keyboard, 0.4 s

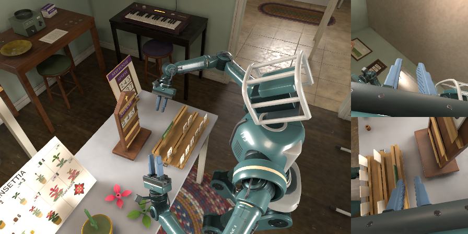R -81 946 943, -23 83 -51, -91 -1 41, 20. L -79 807 547, -8 -78 62, 72 -48 -51, 30. Base. Camera 1893, 0 73 68, 100 0 0

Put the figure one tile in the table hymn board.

R> d84 f25 s34 e1
